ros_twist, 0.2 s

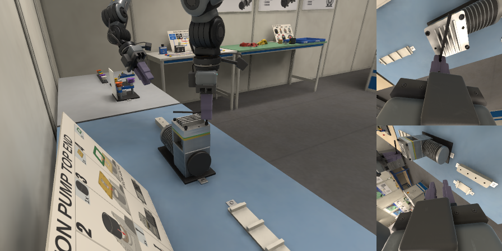R 299 -292 227, 0 71 -70, 0 -70 -71, 20. L 374 42 192, 0 0 -100, -82 -57 0, 4. Base. Camera 854 408 434, -67 -61 -42, -66 75 -3

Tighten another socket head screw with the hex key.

right_twist: {linear: {x: 0.000, y: 0.000, z: 0.000}, angular: {x: 0.00, y: 0.00, z: 0.00}}
right_gripper: {position: 0.020}
left_twist: {linear: {x: 0.000, y: 0.000, z: 0.000}, angular: {x: 0.00, y: 0.01, z: -2.22}}
left_gripper: {position: 0.000}
cmd_vel: {linear: {x: 0.000, y: 0.000}, angular: {z: 0.00}}
